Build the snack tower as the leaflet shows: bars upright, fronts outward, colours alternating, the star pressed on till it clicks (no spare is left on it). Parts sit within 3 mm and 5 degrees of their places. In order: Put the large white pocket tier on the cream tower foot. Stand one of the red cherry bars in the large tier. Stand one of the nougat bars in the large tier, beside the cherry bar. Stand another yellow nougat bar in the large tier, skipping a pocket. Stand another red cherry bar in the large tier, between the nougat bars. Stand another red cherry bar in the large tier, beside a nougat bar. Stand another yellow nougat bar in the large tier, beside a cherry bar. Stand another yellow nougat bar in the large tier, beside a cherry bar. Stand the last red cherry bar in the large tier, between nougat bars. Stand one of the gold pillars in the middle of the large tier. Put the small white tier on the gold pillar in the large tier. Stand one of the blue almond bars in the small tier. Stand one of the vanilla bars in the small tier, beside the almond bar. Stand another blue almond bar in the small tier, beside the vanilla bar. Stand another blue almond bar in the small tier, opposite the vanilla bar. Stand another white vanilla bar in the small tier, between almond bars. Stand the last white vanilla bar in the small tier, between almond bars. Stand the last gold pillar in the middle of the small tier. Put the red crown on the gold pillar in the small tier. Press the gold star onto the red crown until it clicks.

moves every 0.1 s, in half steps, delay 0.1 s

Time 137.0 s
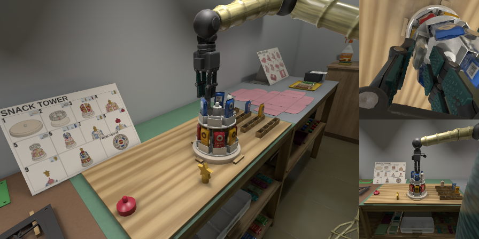C524 R524550425500600499567499425026e620475494

R525468541
R538490568
R550502589e574522554
R555524598500498500500e581540561
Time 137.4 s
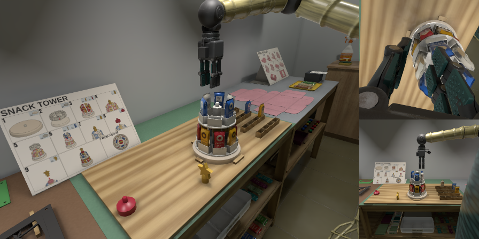C524 R530544437500600500567500426034e629474499

R554544599e581544557
R554562599e578552552
R555572598e578558549
R555576598e580560545
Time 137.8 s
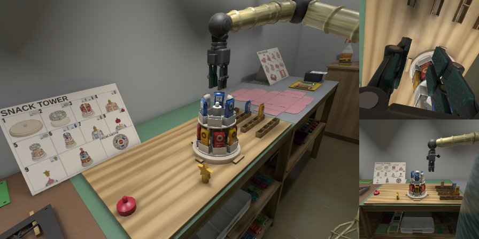C524 R543556459500600499567499426034e647484511

R555574598e578558537
R553574594e576554531
R549572588e567552525
R538558564
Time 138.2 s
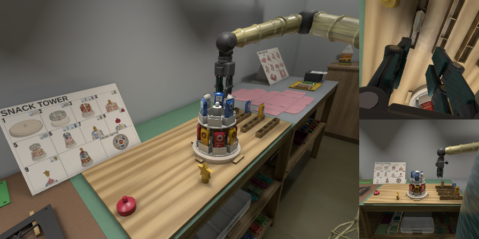C524 R555572481500600499567499426034e665497520

R524542539
R510520515
R503504501
hold
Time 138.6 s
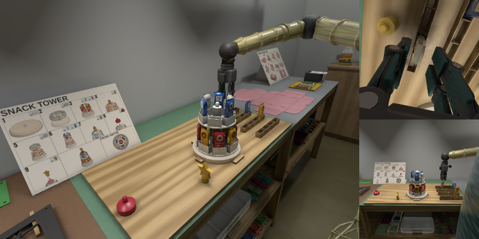C524 R559581489500600499567499426034e672503523

R499498498
R500502500
R499518498
R497534495
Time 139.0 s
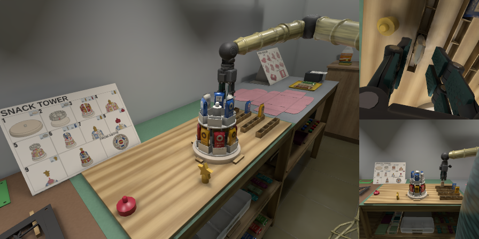C524 R559581489500600500567500426034e672503523

R498546494
R501550497
R500540500
R500526500
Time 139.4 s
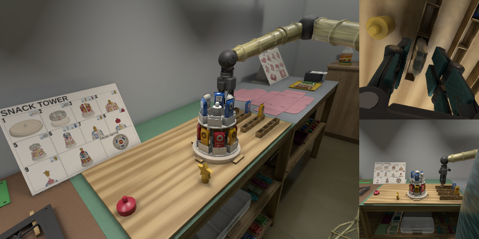C524 R559591488501600500567499426034e670504523

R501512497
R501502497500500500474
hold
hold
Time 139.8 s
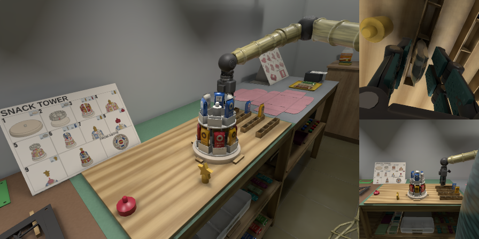C524 R559594488501600500567499426028e669505522

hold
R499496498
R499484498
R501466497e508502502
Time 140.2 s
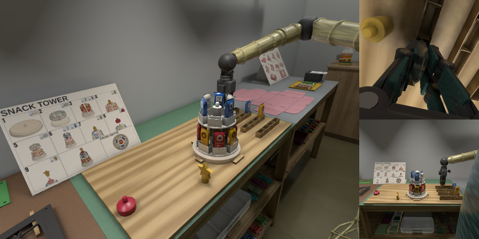C524 R559594488501600500567499426015e669505522

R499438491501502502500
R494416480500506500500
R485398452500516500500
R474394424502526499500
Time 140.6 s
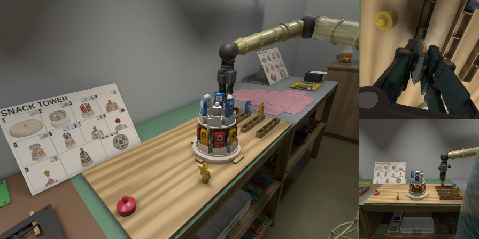C524 R558579485500600500564500423016e671503522

R465394403501532497500e441444477
R462392391499536498500
R463394390499538498500
R463394390500540500500
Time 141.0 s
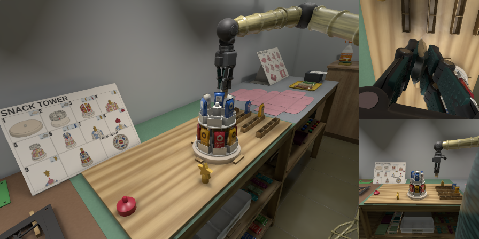C524 R550555464500600500543500410015e659490517

R462402388498540501500e431428450
R460412390498538501500e430434445
R461440391497538499500e430438441
R461468391499538498500e429446439
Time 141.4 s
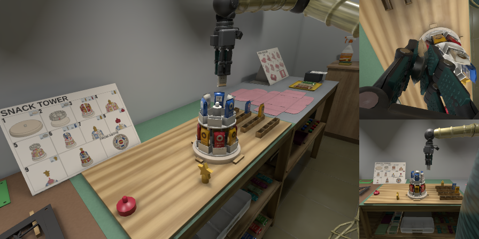C524 R541534440500600500514500401015e644473506

R461488391500538500500e427456438
R461498391498538501500e431462435
R465504396498536501500e436468437
R467510407499532503500e441474440
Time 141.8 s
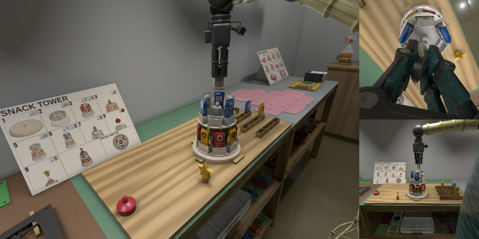C524 R533532416501600500485500401015e628462492

R477520433499524503500e455486458
R487528463498514501500
R494520484
R498508497498502501500
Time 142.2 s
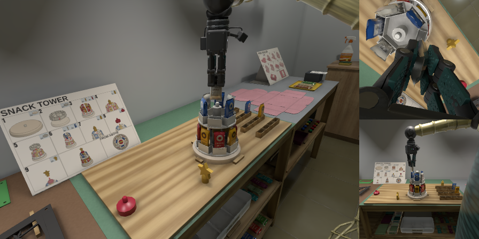C524 R529536403501600500470500405015e618458481

hold
hold
R500522500500502500500
R500548500
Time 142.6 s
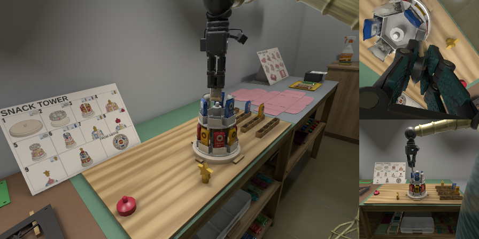C524 R528537403500600500469500405015e617459481

R500564500500502500500e486526504
R500568500e484530505
R501560502e485524503
R502546499e488520503
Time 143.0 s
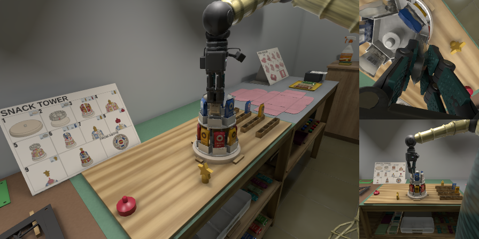C524 R528551403500600500467500405015e614463482

R502534499
R502528499
R502516499
hold
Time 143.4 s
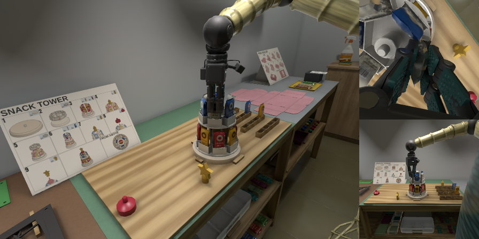C524 R528559403500600500467500405015e612467482

hold
hold
hold
R499500498500500500511
hold
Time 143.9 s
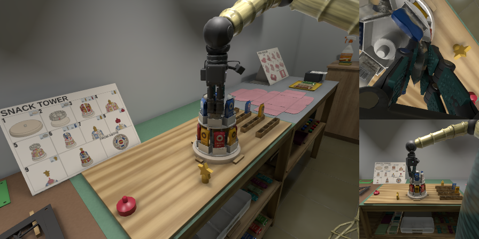C524 R528559403500600500467500405015e612467482

hold
hold
R500490500
R500474500
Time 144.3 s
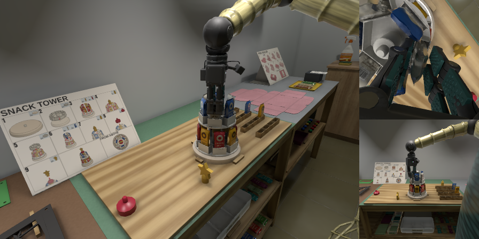C524 R528559403500600500467500405026e612467482

R501454502
R501434502e517480501
R504438517502494499522e522488512
R510462544502486499500e533500528
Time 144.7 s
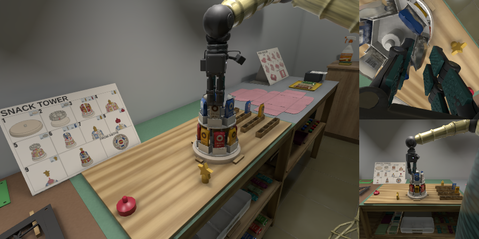C524 R528549404500600500467499405026e615463482

R516484575500478500500e546516548
R521496601500470500500e561528563
R525498613500468500500e566534564
R526500615502466499500e567538561
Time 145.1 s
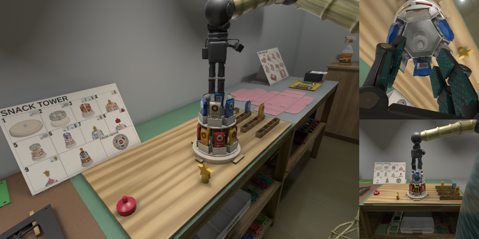C524 R532544419500600500483500401048e625466492

R527504614502466499500e568540558
R526514615502466499500e567542554
R526534615502466499500e564548549
R524560616502464499500e560558547
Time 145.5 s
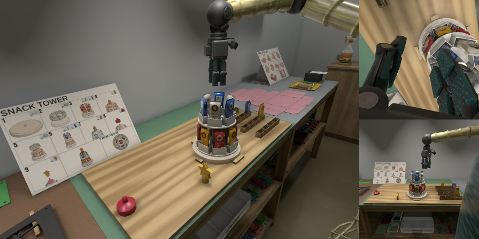C524 R538545445500600499509499400048e640475505

R524574616502466499500e558560543
R524578616500466500500e557558539
R526578615500466500500e555554533
R527580614503466501500e552554528
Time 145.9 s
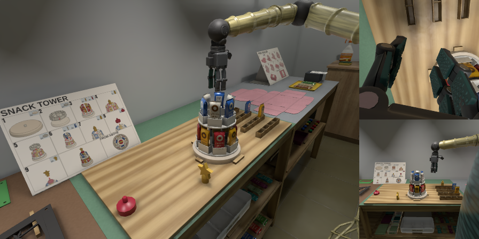C524 R543560471500600499535499407048e654488515

R525578610503466501500e547552524
R523578607503468501500e542548520
R519568590501474502500
R514552561501482502500
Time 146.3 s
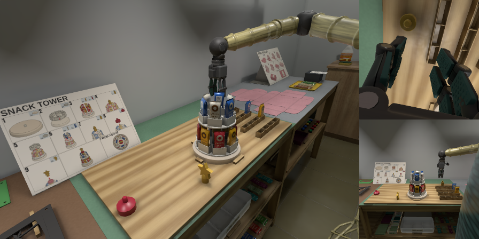C524 R549578496501600499558499419048e664500521

R508530531503490501500
R501510509
R499500498
hold
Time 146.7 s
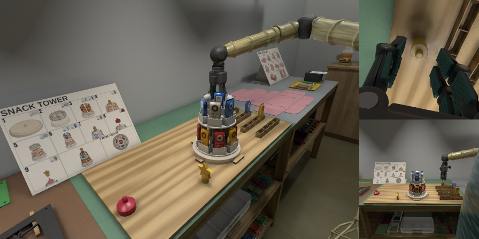C524 R551586505500600499565499424048e667503522

R501498497500500500500
hold
hold
R498516497
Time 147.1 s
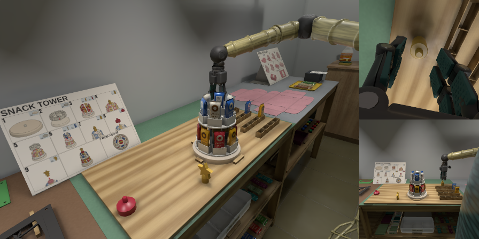C524 R551586505500600500565500424048e667503522

R497534492
R497544492
R499544496
R502536499
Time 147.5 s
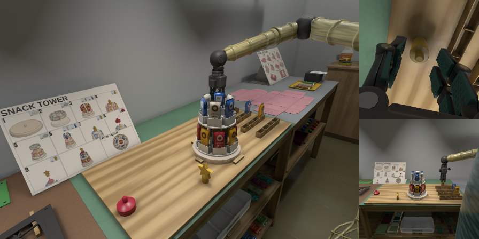C524 R551593504500600500565500424048e665504522

R500522500
R499510498
R501502497500500500468
hold
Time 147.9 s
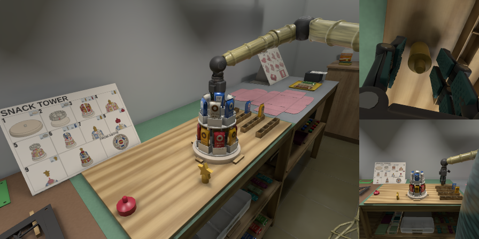C524 R551599505500600500565500424048e664505521

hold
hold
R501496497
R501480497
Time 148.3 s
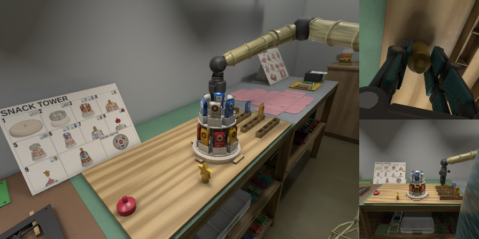C524 R551599504500600500565499424029e664505521

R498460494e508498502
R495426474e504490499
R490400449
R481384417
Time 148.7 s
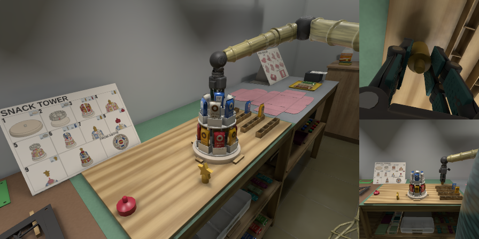C524 R550590502500600499565499424029e665503522

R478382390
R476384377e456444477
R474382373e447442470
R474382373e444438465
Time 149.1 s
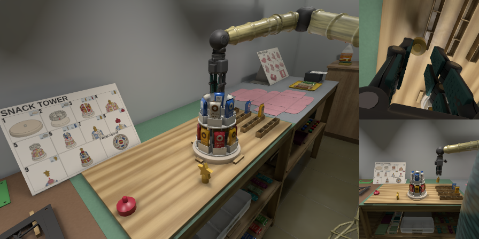C524 R546565481500600500565500424022e659492518

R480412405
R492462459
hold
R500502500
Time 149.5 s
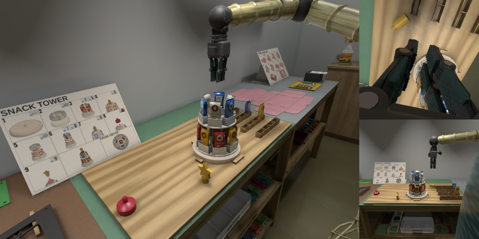C524 R542547462500600500565500424016e650482512

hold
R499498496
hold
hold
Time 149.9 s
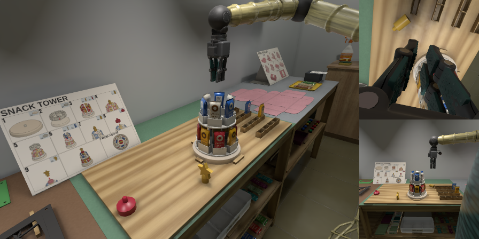C524 R542547462500600500566499424016e650482512

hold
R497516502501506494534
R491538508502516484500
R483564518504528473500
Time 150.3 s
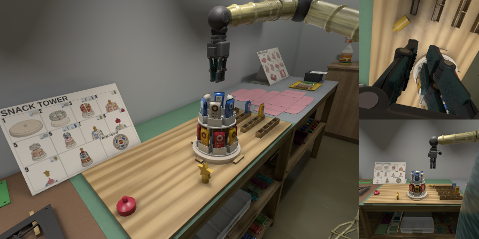C524 R542548462502600500564499423016e649482512

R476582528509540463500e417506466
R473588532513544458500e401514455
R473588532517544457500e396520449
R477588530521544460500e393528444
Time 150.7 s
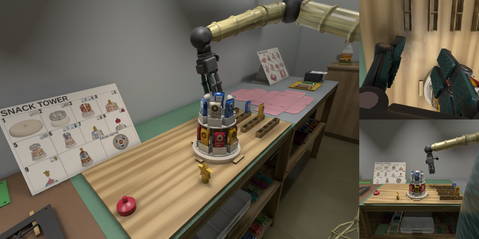C524 R537565468528596501539489409050e632483504

R477586527523540463500e399536442
R483566521520526472500e423534453
R490544514512516482500e450528468
R497520507507508493500
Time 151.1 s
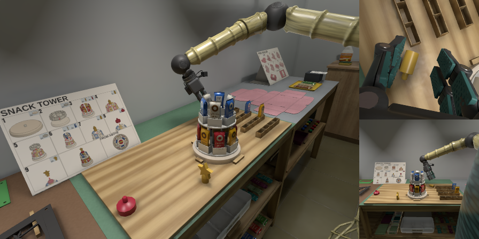C524 R532583474555584503509497400050e611491493

R500504500
hold
hold
hold
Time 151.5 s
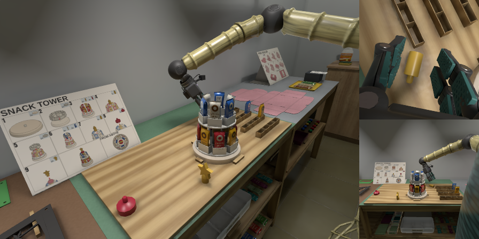C524 R531586475558582503506500400050e608493490

hold
hold
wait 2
R499518498
R500540500
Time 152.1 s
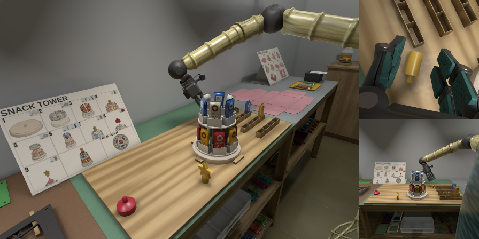C524 R531586475557582503506500400050e608492491

R502556499
R502562499e487534499
R499548498e493528500
R500532500e493520500
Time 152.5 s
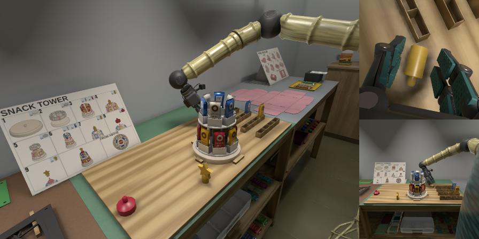C524 R531598475558581503506500400050e605498490

R501520497
R501516497
hold
R500502500
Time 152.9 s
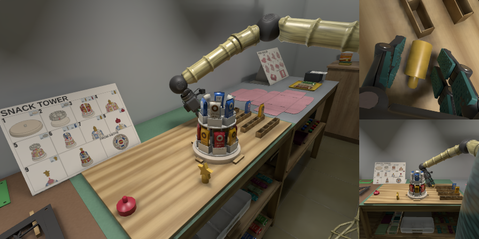C524 R531603475558582503506500400050e604501489

R502498499500500500468
hold
hold
hold
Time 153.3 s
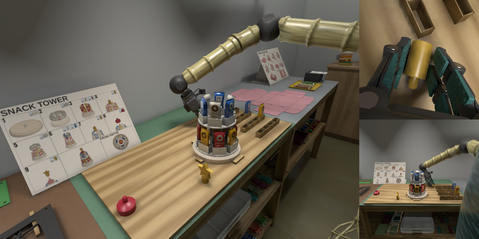C524 R531603475558582503506500400031e604501489

R500498500
R500486500
R499468498
R501448497
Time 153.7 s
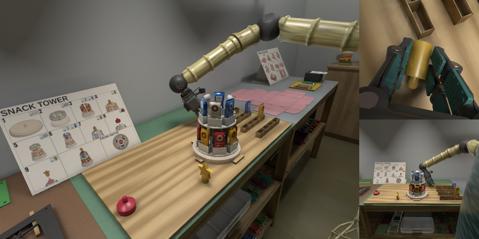C524 R531601475558582503506500400030e604501489

R502438499e516472506
R500436500e516474506
R500446500e512478504
R499468498
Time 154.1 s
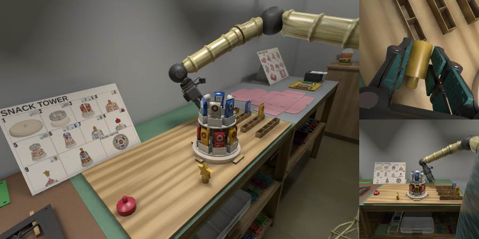C524 R531588475557582503506500400030e607494491

R501488497
hold
hold
R500502500493498504500
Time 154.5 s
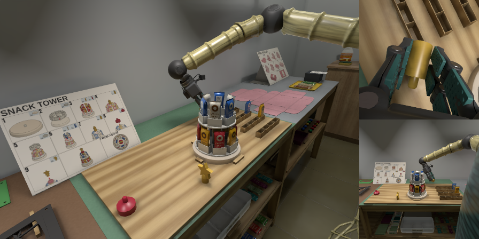C524 R531585475558582503506500400030e608493491

R497504499485494510500
R498506501474488515500
R497508502465482523500
R495510503458478530500
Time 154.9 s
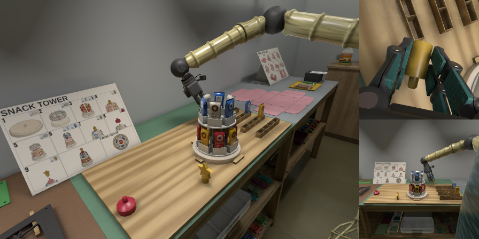C524 R531587475550586495514486402030e611494494

R495510503457476533500e564538553
R494510502458476535500
R492510503458476538500
R494510502459476539500
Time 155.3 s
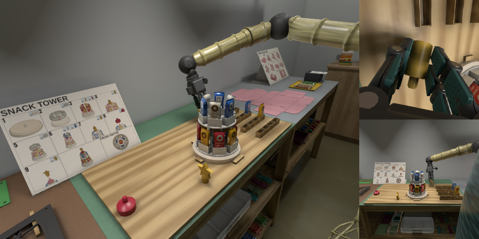C524 R529589476531592474538463415030e624501505

R495508503463476541500
R495508503465476545500
R494508502465476545500
R494510502468476545500
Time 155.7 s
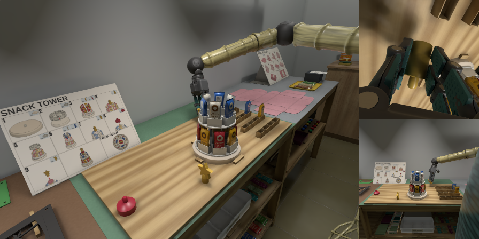C524 R528591477509587452565458436030e637509513

R492510503470478549500
R495508503471480550500
R495508503472482552500e549552520
R495508503475484550500
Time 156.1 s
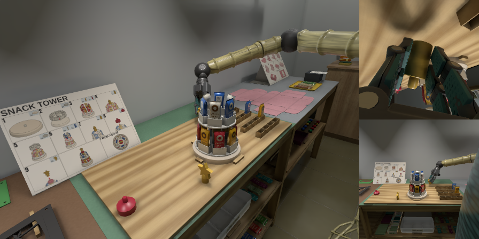C524 R526594478489574434587475457030e647518518

R495508503479486545500
R497504502484492534500
R498502501491496523500
R499500498496498512500
